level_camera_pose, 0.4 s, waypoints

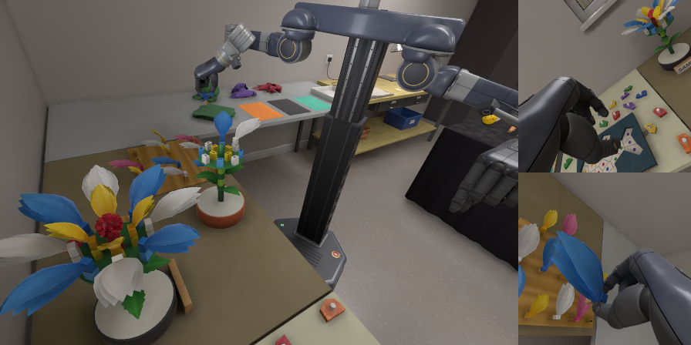R -171 307 926, -8 97 24, -98 -3 -21, 2, tips 15 35 124, 16 60 125, 7 45 63, -10 42 56, -22 41 51. L 375 260 324, -30 94 -17, 82 35 46, 19, tips 15 -23 125, 15 -71 126, 7 -44 75, -10 -40 66, -21 -39 59. Base. Camera 625, 5 57 82, 100 -9 0
R457577481492597524402497479002t500500500i500500500m500500500r500500500l500500500 L594565331470594483582535546019t500500500i500500500m500500500r500500500l500500500 B500500500

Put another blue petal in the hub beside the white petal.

R472561456483597517421496439000t500508497i501491498m500499500r500500501l501500500
